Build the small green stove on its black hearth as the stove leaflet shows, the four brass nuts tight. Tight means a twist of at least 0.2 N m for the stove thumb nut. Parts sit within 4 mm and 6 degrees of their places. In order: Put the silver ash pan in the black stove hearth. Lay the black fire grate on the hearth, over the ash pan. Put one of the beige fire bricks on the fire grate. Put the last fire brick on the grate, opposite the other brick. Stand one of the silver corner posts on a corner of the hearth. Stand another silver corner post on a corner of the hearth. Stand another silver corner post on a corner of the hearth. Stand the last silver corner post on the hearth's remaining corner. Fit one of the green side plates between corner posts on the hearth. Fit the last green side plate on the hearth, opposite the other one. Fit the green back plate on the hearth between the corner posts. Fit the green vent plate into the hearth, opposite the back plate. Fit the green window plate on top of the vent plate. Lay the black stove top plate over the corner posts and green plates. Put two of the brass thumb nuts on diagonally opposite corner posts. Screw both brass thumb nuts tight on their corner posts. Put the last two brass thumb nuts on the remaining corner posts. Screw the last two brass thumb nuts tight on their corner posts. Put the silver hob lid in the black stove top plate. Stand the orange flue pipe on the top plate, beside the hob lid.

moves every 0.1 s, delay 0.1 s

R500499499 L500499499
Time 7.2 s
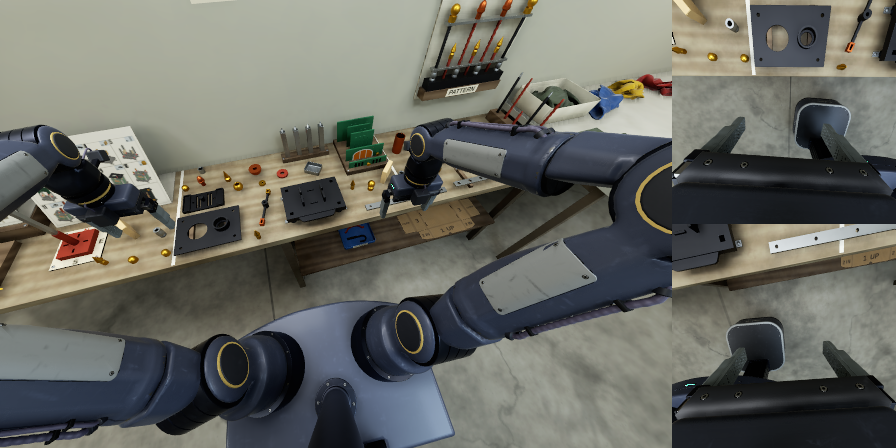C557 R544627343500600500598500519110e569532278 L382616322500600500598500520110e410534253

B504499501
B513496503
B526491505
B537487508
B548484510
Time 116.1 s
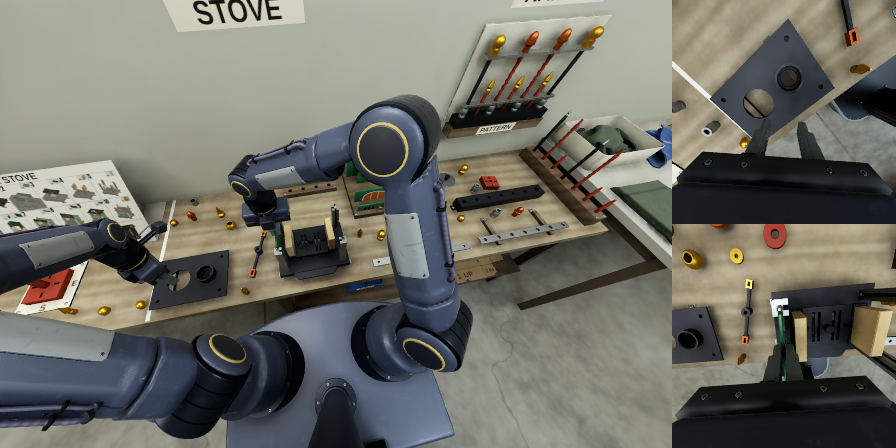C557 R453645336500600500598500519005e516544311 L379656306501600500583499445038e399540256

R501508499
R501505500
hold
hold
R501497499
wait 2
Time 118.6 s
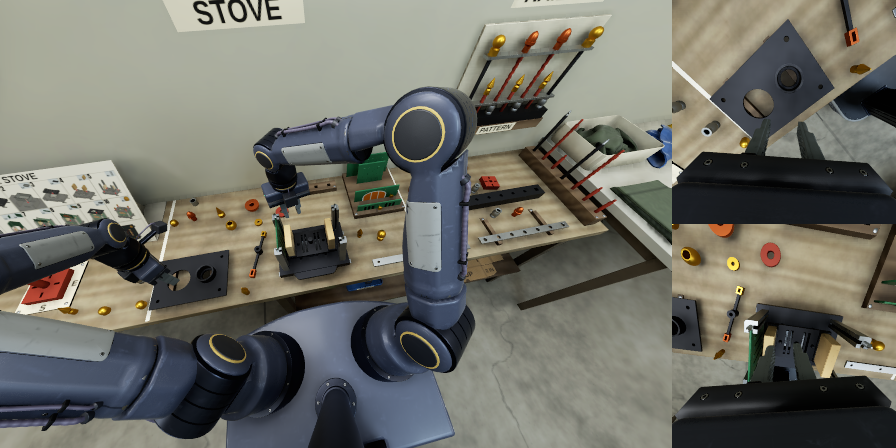C557 R467637351499600500589501545026e527544315 L379656306501600500583499445038e399540256

R544499546501476500500
R544500546501476500500
R543500545501476500500
R543500545500476499500
R543500545500476499500
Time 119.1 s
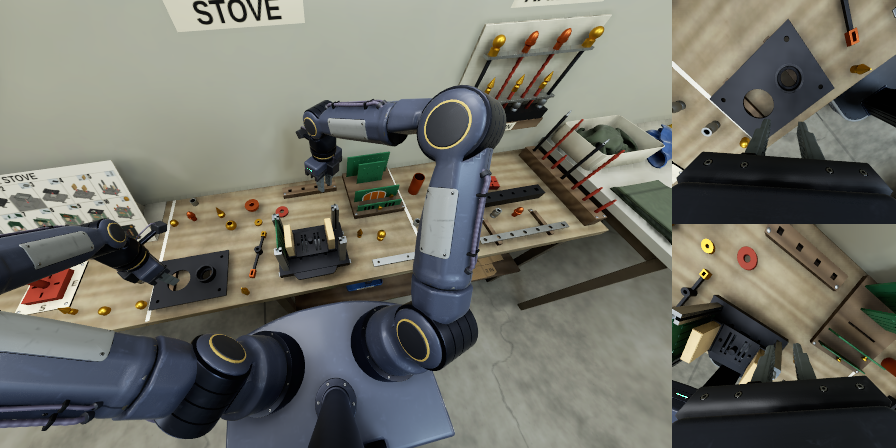C557 R491637377499600500560500580026e541549323 L379656306501600500583499445038e399540256

R544500546501475500500
R543500545501476500500
R543499545501476500500
R543500545501475500500
R543501545501476500500
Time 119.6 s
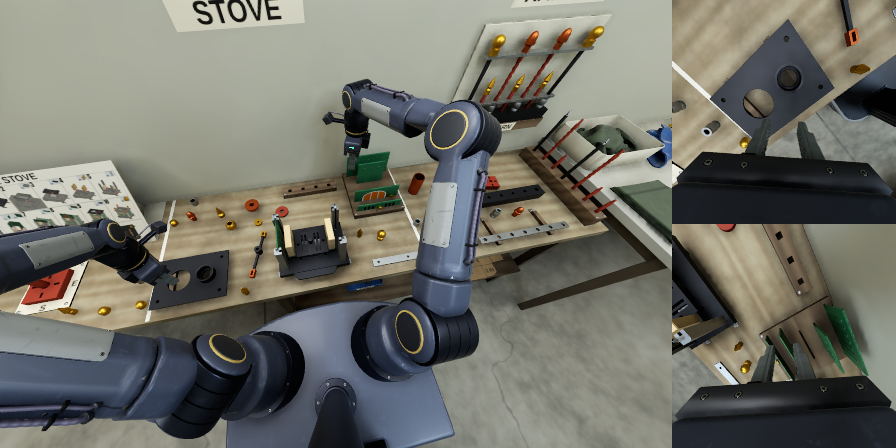C557 R514637402499600500519500598026e550560333 L379656306501600500583499445038e399540256

R540505542500478500500
R535510537500480500500
R527517528501484500500
R517521517501490500500
R509520508
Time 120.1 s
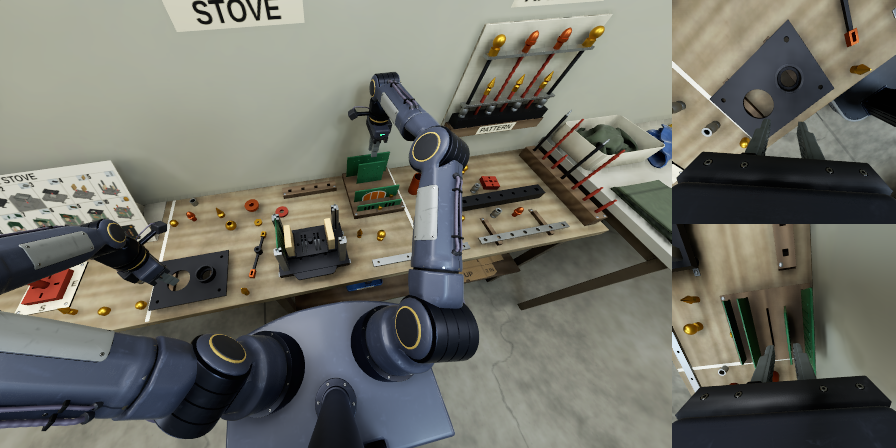C557 R533644422499600499481500598026e550582345 L379656306501600500583499445038e399540256

R502514502501499499500
R500507500
hold
hold
hold
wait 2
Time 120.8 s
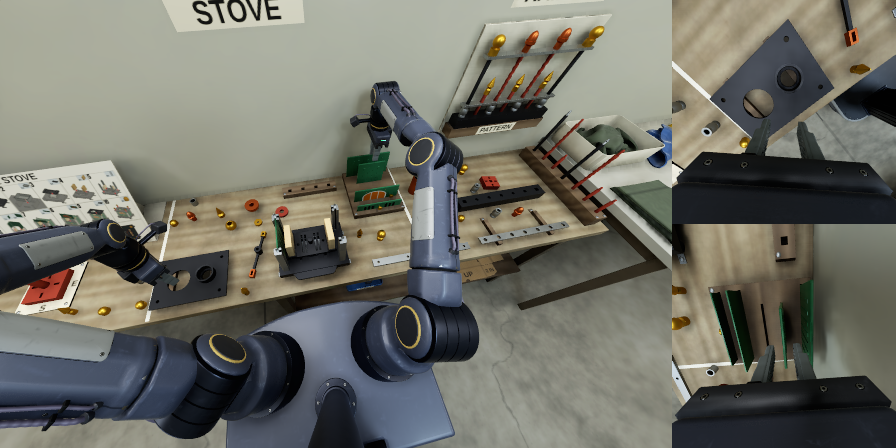C557 R534649423500600500481500598026e550584346 L379656306501600500583499445038e399540256

hold
hold
R500499498
R499499498
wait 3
R501506499
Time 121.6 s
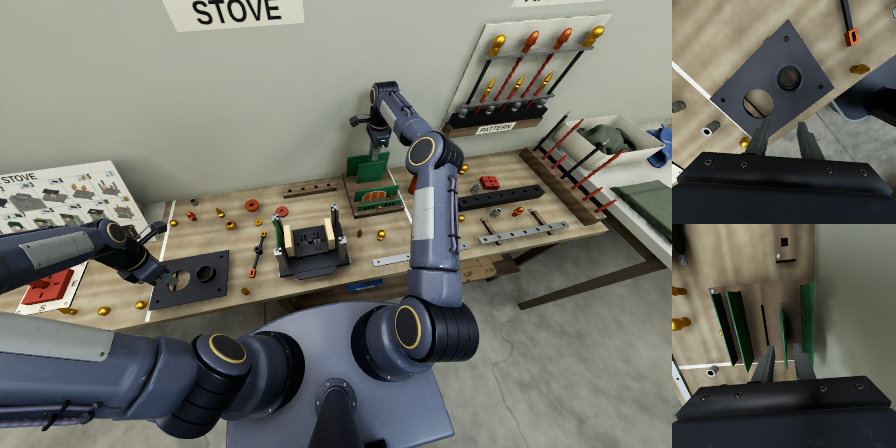C557 R534649423500600500481500598026e550583346 L379656306501600500583499445038e399540256

R501513499
R501519499
R500521498
R500518498
R501512499
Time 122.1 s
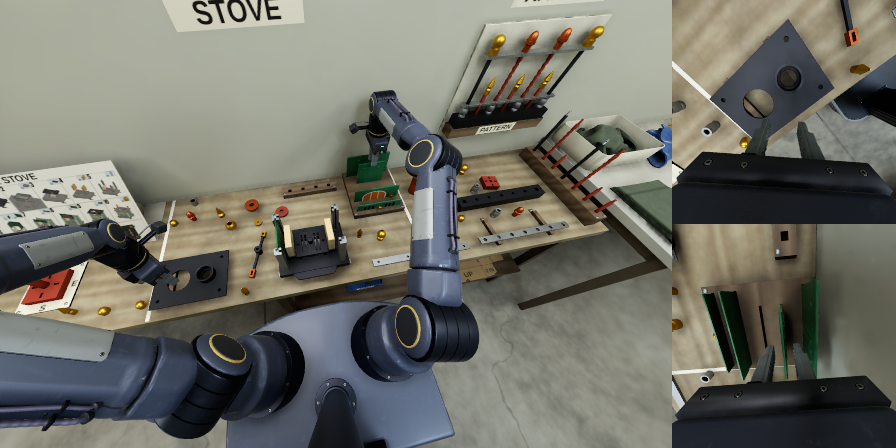C557 R534656422500600500481500598026e551586347 L379656306501600500583499445038e399540256

R501505499
hold
R500499499
R500499499500500500474
hold
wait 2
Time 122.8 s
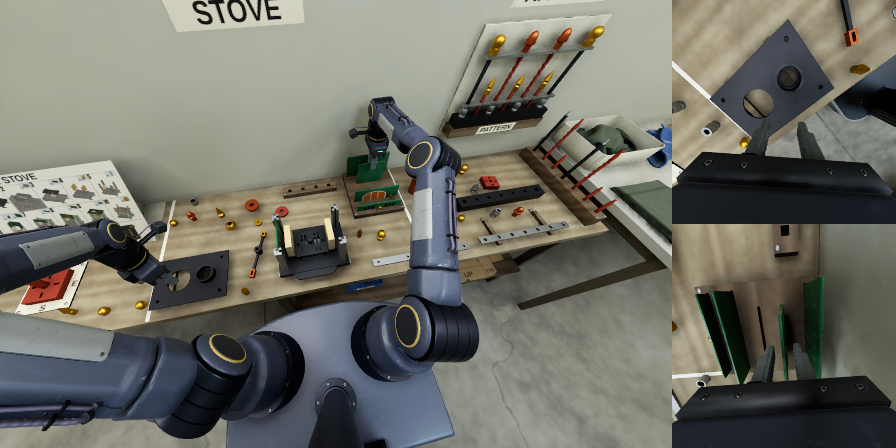C557 R534660422500600500481500598025e551587347 L379656306501600500583499445038e399540256

hold
hold
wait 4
R501491499
R501481499
R500465498
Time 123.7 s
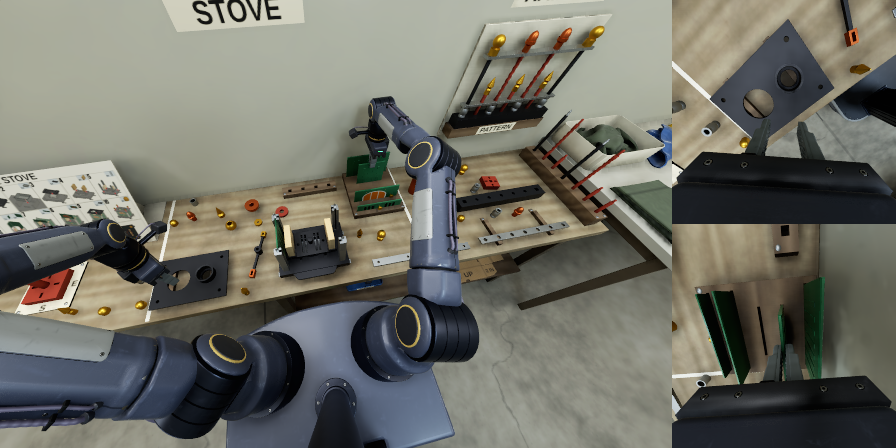C557 R534658422500600500481500598005e551586346 L379656306501600500583499445038e399540255

R499453496501502500500
R497449491501505500500
R494451485500508500500
R491457478500512500500e507471485
R488458471500516500500e510466480
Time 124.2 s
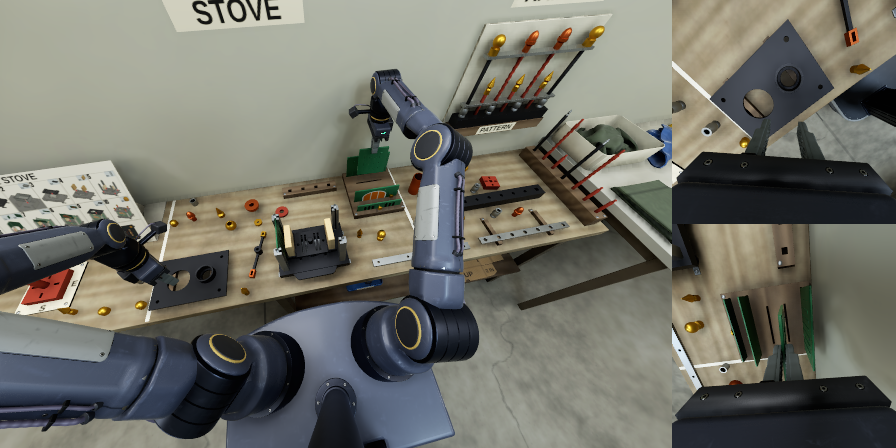C557 R532635418500600500490500600005e552572340 L379656306501600500583499445038e399540255

R485463462500520500500e509461474
R481465455500525501500e507458468
R479471450500529501500
R478476447500530500500
R477479444499531500500
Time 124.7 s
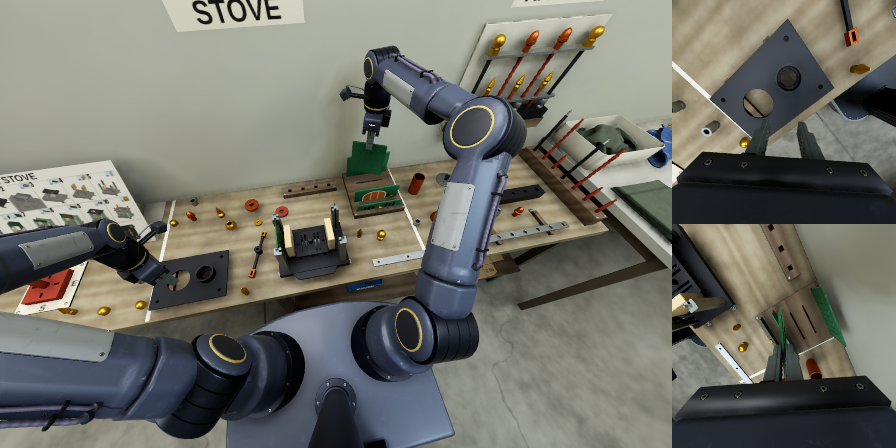C557 R523619399499600501529499596005e556554327 L379656306501600500583499445038e399540256

R476481444499532500500
R477483445499532500500
R477484446500531500500
R478484448500531500500
R478484449500530501500
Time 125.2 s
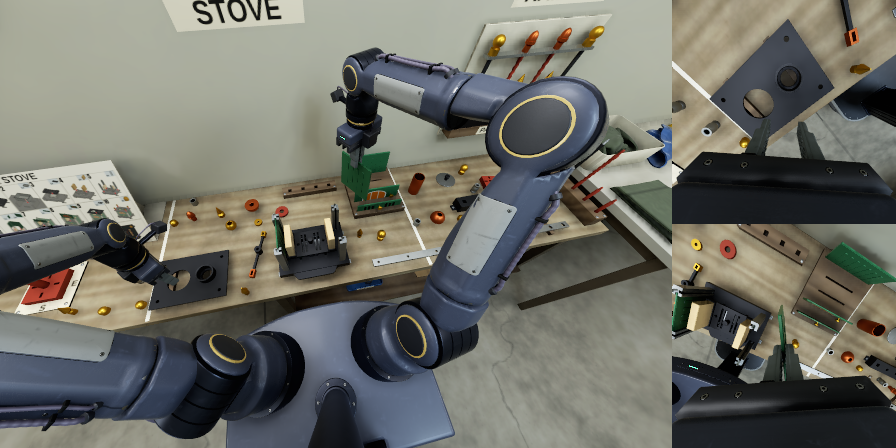C557 R510610369500600501577499563005e556538306 L379656306501600500583499445038e399540256

R481487455500526501500
R484492463499521500500
R489500475499515500500
R493507483500510500500
R497509491500506500500
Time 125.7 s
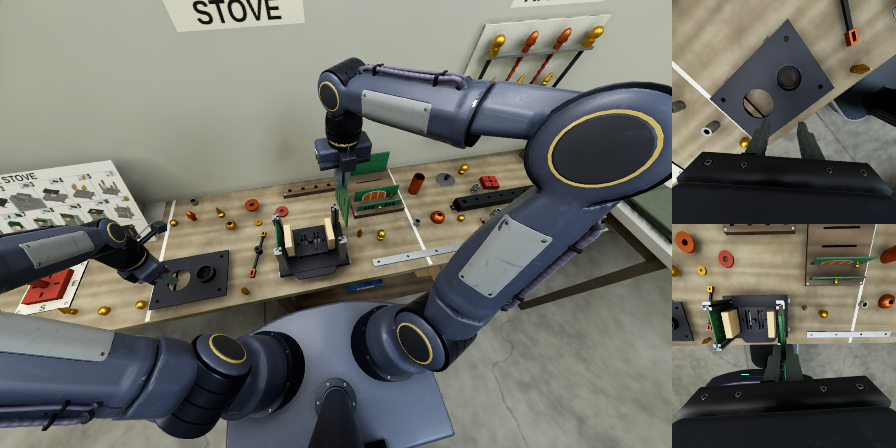C557 R501606347500600500597500524005e557533295 L379656306501600500583499445038e399540256

R500509496
R501505499
hold
hold
hold
hold
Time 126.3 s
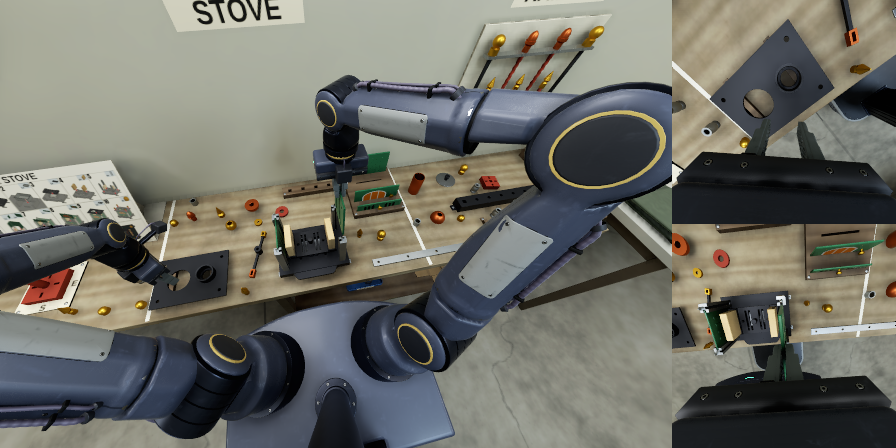C557 R500611345500600500598500519005e557533295 L379656306501600500583499445038e399540256

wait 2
R500499500
R500501500500499501500
R500502500
R501502499
R501502499
R501502499
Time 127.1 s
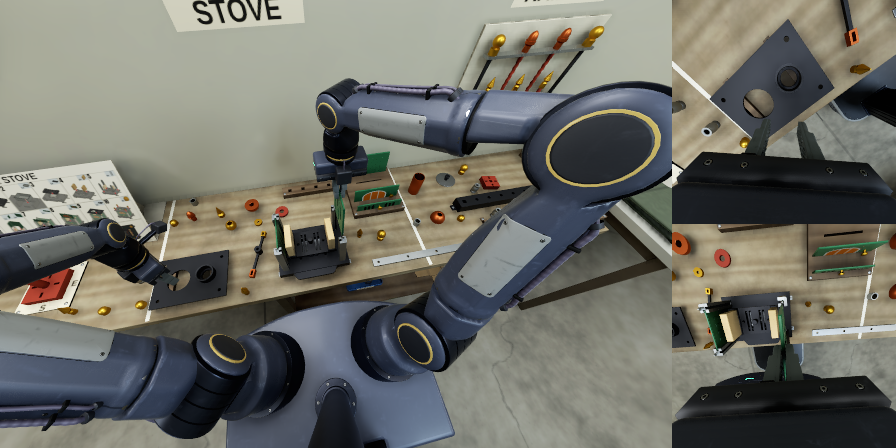C557 R499613345499600500598501520005e557533295 L379656306501600500583499445038e399540256

R501503499
R501503499
R500502499
R500502499
R501503499
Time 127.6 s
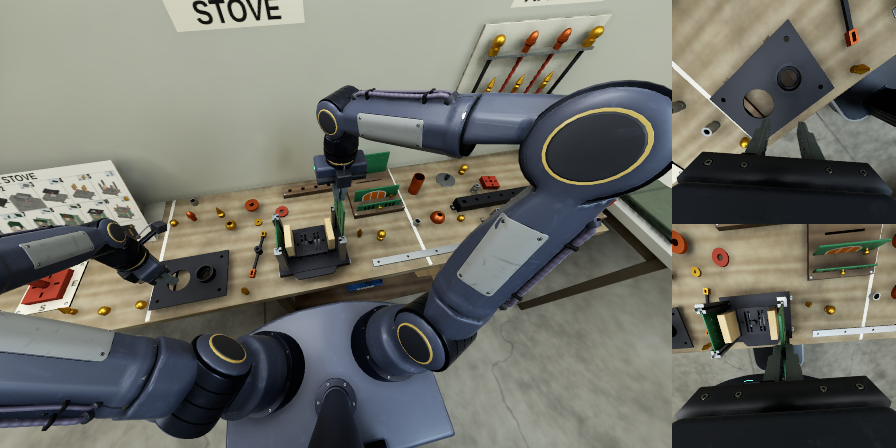C557 R499615345499600500598501520005e556534296 L379656306501600500583499445038e399540256

R501503499
R501502499
R501501499
R501500499
hold
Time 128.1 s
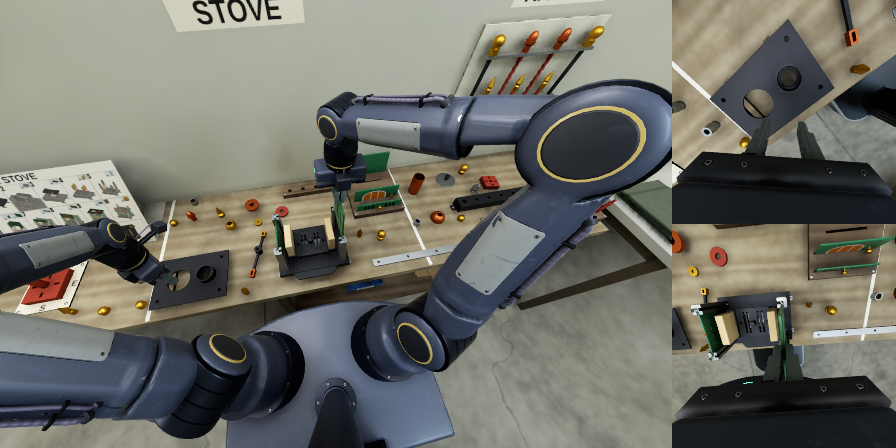C557 R499618345500600500598501520005e556534297 L379656306501600500583499445038e399540256

hold
R500497499
hold
R500502499
R501510499
R501519499
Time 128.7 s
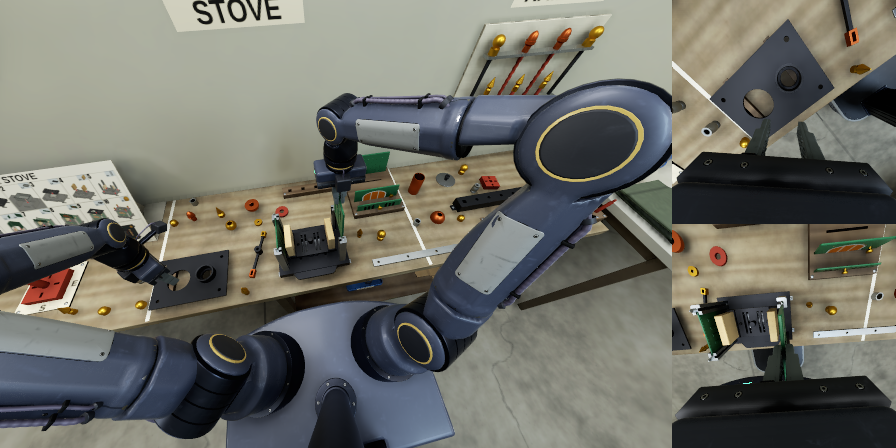C557 R499619346500600500598500520005e556534297 L379656306501600500583499445038e399540256

R501527499
R501532499
R501533499
R500532499
R500531499
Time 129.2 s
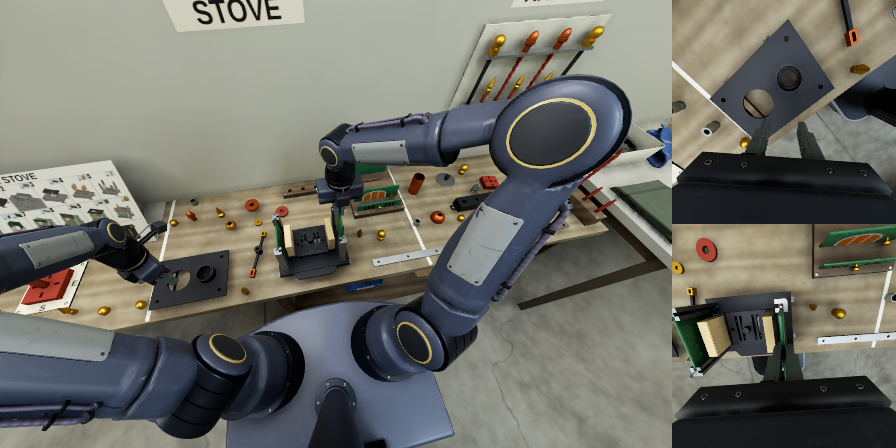C557 R499635346499600500598501520005e552536303 L379656306501600500583499445038e399540256

R501524499
R501516498
R500509499
R500506499
R501503499
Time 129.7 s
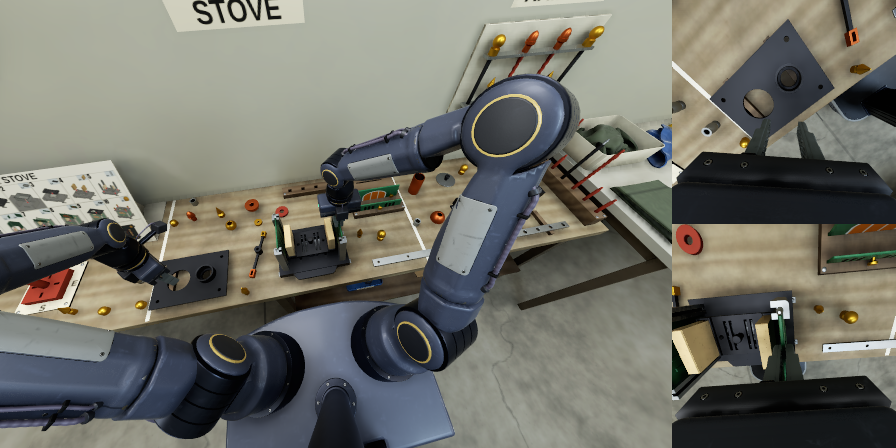C557 R499648346500600500598500520005e548539310 L379656306501600500583499445038e399540256

hold
hold
R501498499
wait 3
R500499499500500500512
hold
hold
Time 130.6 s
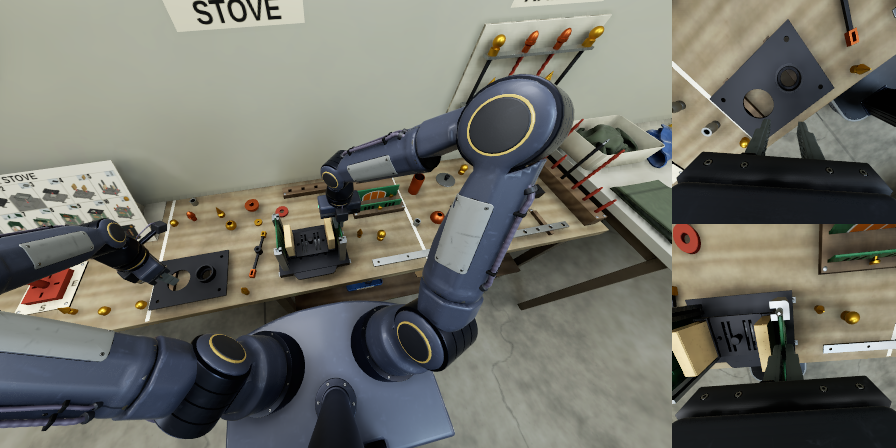C557 R499649345500600500598500520005e548539310 L379656306501600500583499445038e399540256

hold
hold
hold
hold
hold
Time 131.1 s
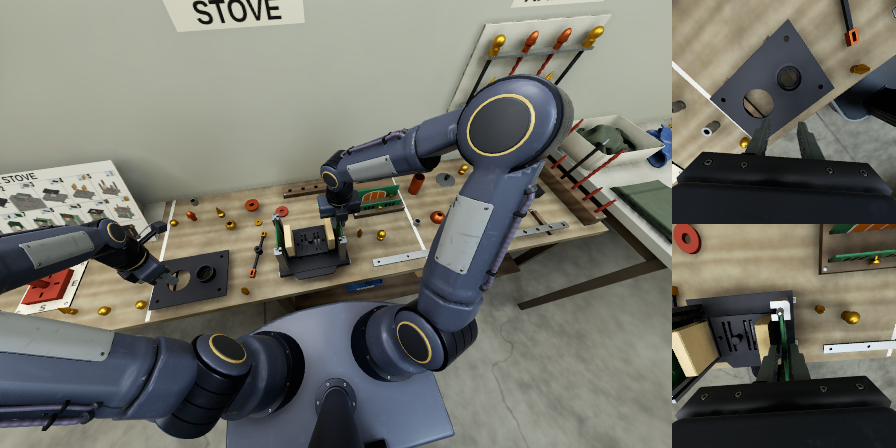C557 R499649346500600500598500520017e548539310 L379656306501600500583499445038e399540256

hold
R501493499
R502485501501499500500
R504476508501496499500
R507471516500491498507
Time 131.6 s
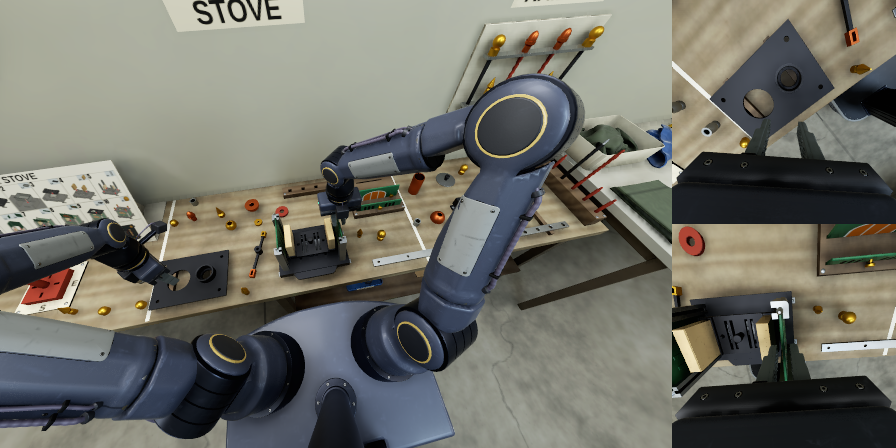C557 R500644346500600501598500521017e549538309 L379656306501600500583499445038e399540256

R512474528501485498500
R517481539502479497500
R520488547502475496500
R521493552503472495500
R522497555504471495500
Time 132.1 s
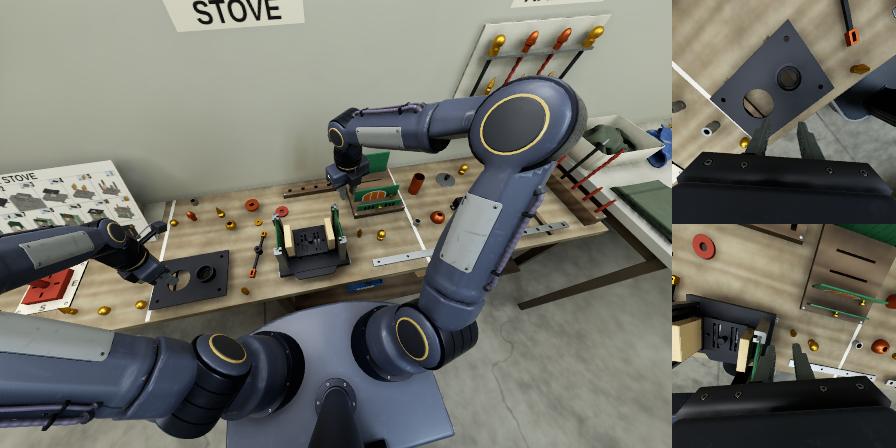C557 R509633369505600505581493559024e552542313 L379656306501600500583499445038e399540256

R522499556504470496500
R522501557505470497500
R522502556505470497500
R521502556506470497500
R521502557506470498500
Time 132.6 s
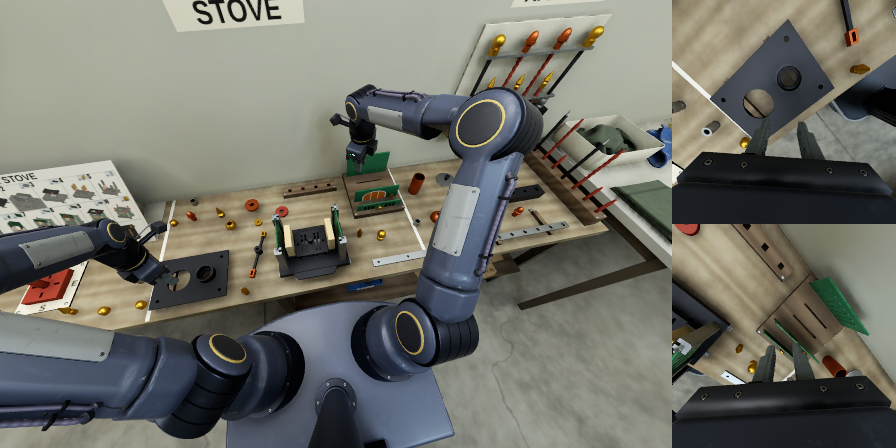C557 R519634397507599514542484589024e554550323 L379656306501600500583499445038e399540256

R520503556506471499500
R519505554506472500500
R516508548506474500500
R513513539505479500500
R509518528504485500500
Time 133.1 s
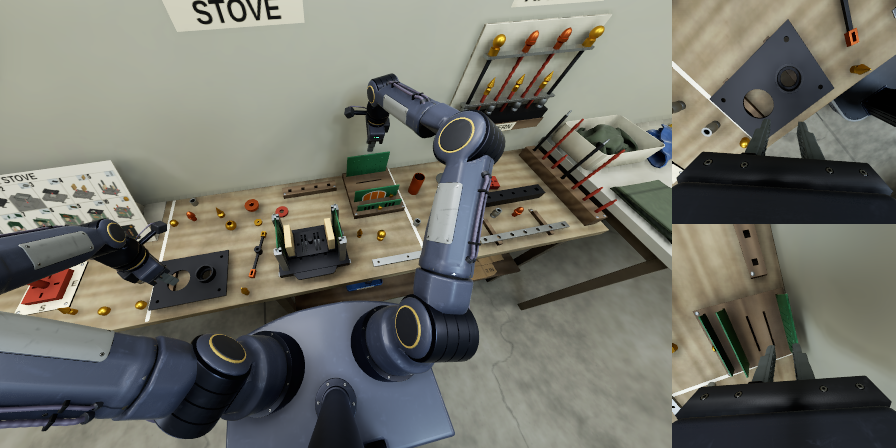C557 R529637425498597525493475597024e557566336 L379656306501600500583499445038e399540256

R505522518503490501500
R501518508502495501500
R501513502
R500506499
hold
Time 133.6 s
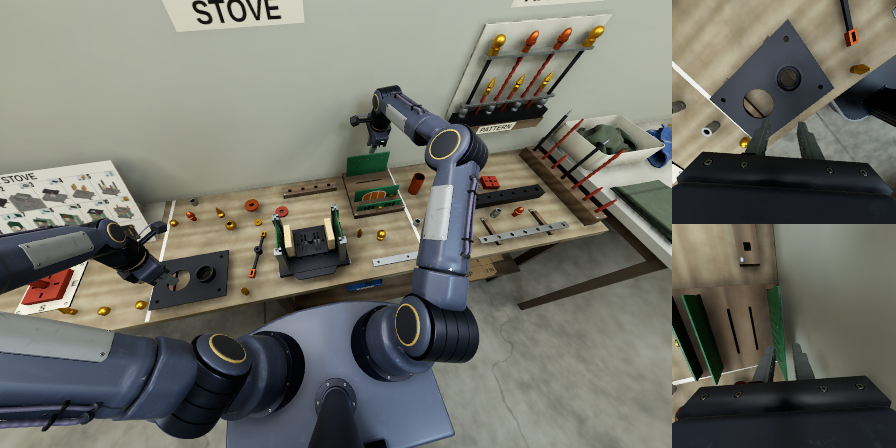C557 R531647432494596527481472594024e558576342 L379656306501600500583499445038e399540256

hold
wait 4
R500505500
R501511501
R501515502
R501517503500500499500
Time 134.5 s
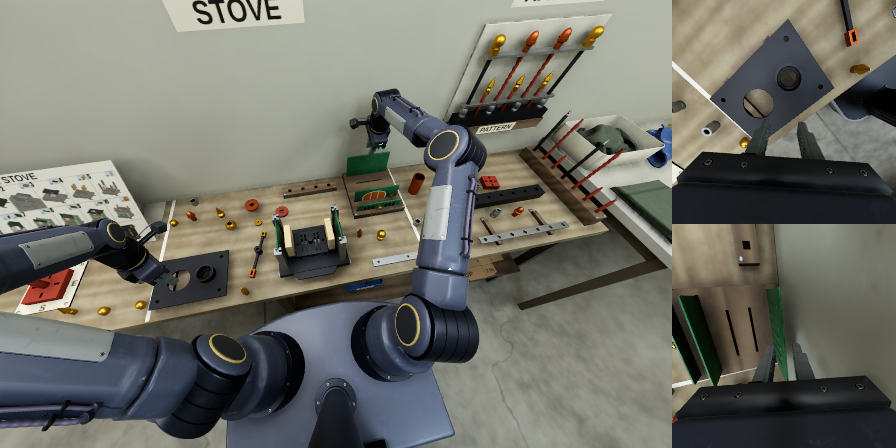C557 R531649432494596527481472594024e558578343 L379656306501600500583499445038e399540256

R501516504
R500513503
R500511502
R500508502
R500504501
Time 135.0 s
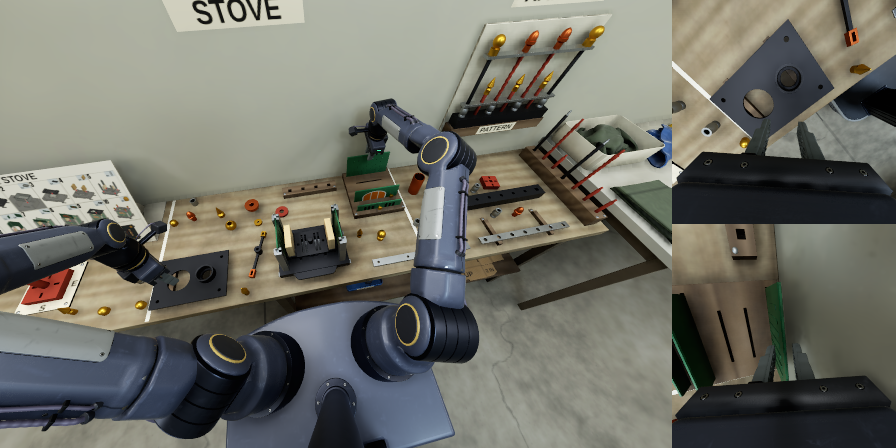C557 R531658434495596527481472594024e556583345 L379656306501600500583499445038e399540256

hold
R501499499
R501499499500501500476
hold
hold
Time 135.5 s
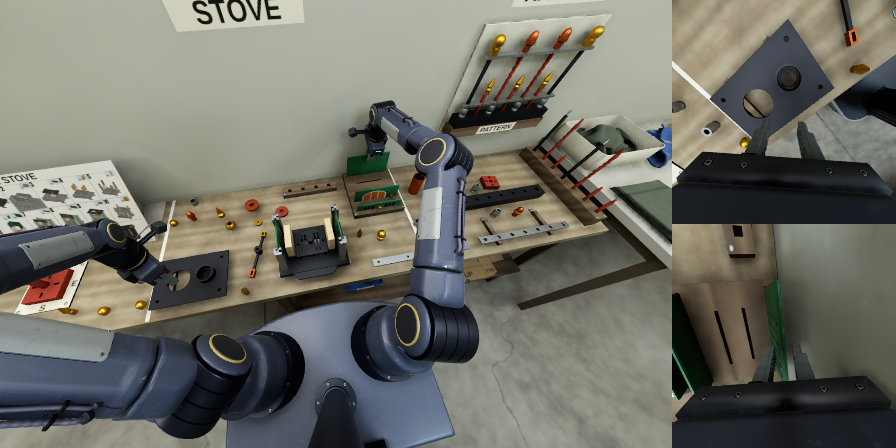C557 R531659435495596527481472594024e556584345 L379656306501600500583499445038e399540256

hold
hold
hold
hold
hold
R500494500
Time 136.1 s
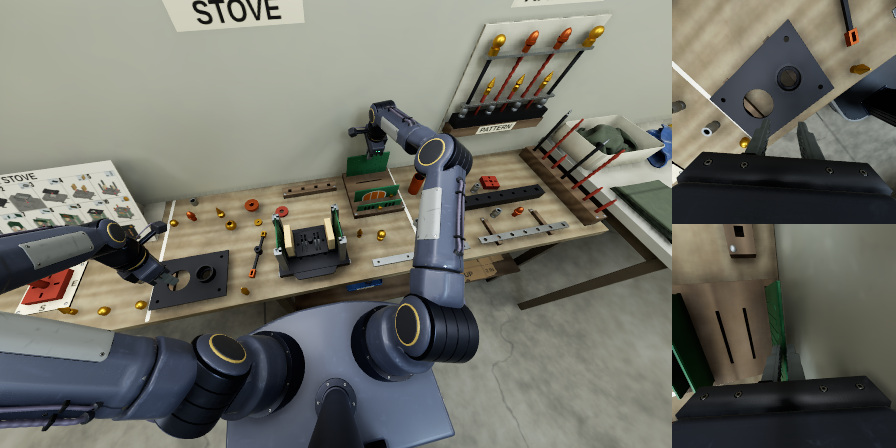C557 R531659435495596526481473595008e555584346 L379656306501600500583499445038e399540256

R500488500
R500482499500500500500
R501477497498500500500
R502475492494500499500
R503476488491500498500
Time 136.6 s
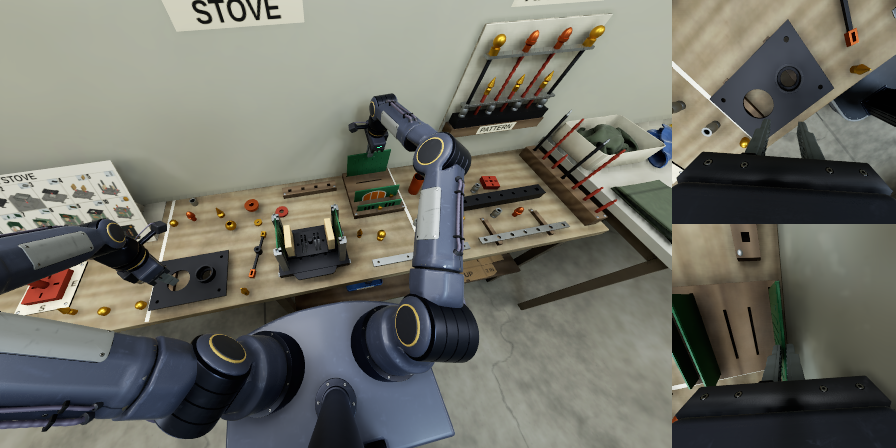C557 R532654433496598521481478596006e554584345 L379656305501600500583499445038e399540255

R503473487492500498500
R502470488495500499500
R500464489
R495462488499500500500
R485462479
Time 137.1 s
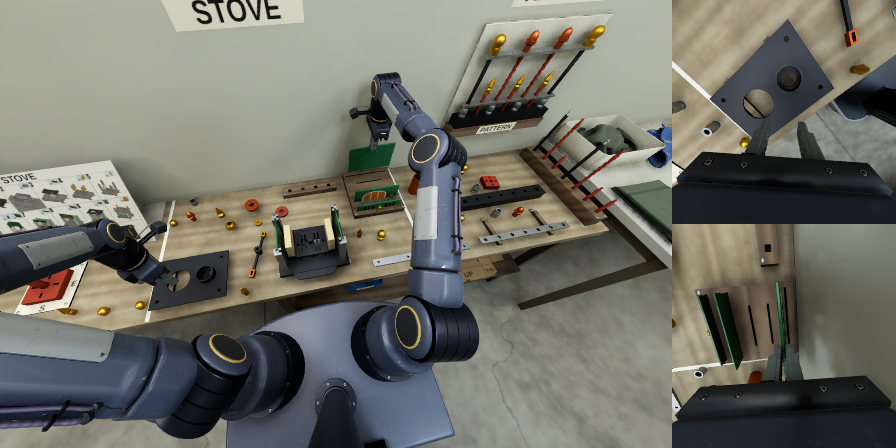C557 R531639426498600509480491598005e550579344 L379656305501600500583499445038e399540255

R476465469499500500500e507467483
R468468459
R464472454499500500500
R462475452498500500500
R462476452498500500500
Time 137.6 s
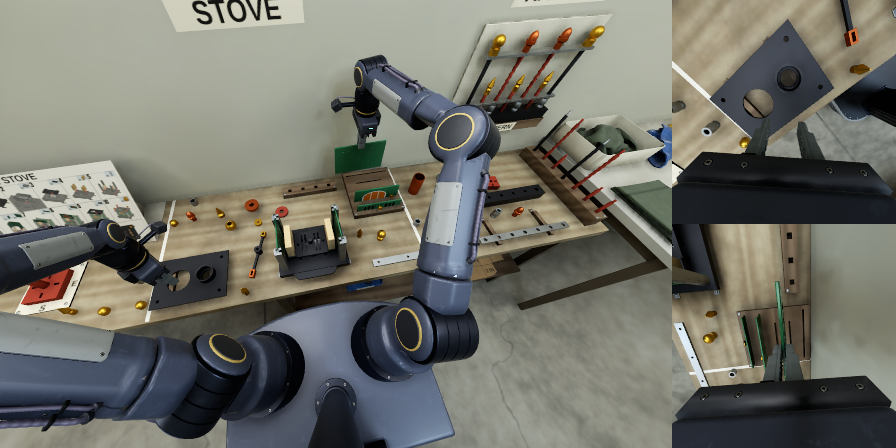C557 R517625408499600507481493598005e553563335 L379656306501600500583499445038e399540255

R461476452498500500500
R461476451
R462476451498500500500
R463476453498500500500
R462476453498499499500
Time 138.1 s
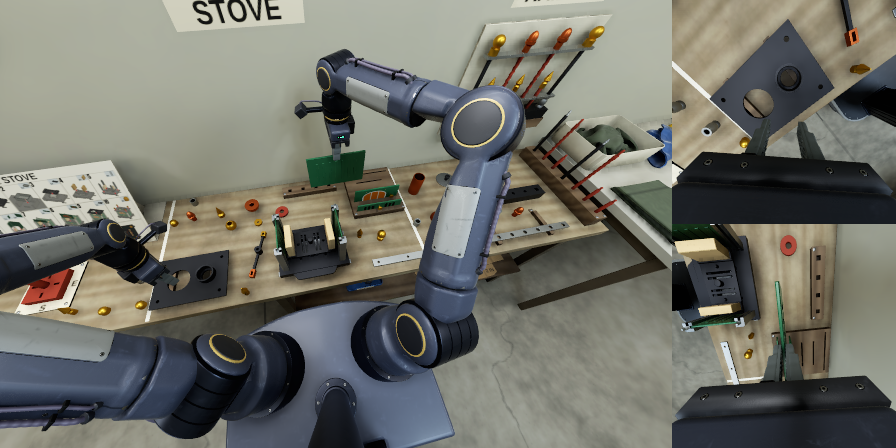C557 R494613380499600503481497598005e549548322 L379656306501600500583499445038e399540256

R461477452
R465479455498500500500
R469482460
R476492469499500500500
R485502479
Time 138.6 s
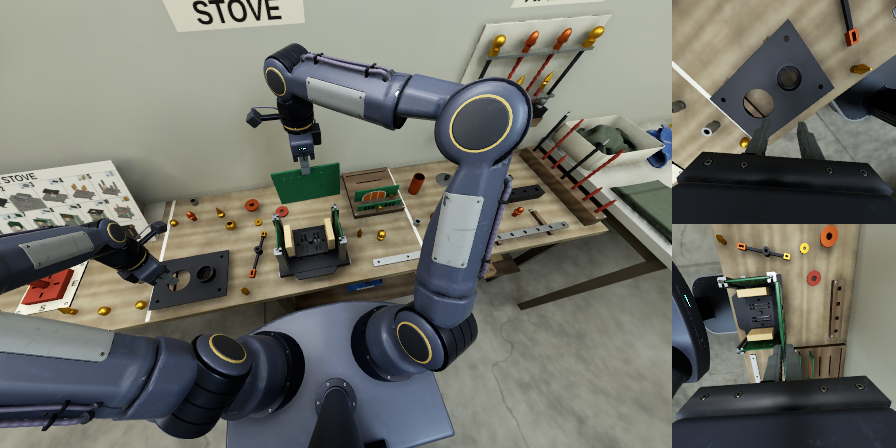C557 R476605359500600501481499598005e543543316 L379656306501600500583499445038e399540256

R493508489499500500500
R499508496
hold
R502498500
hold
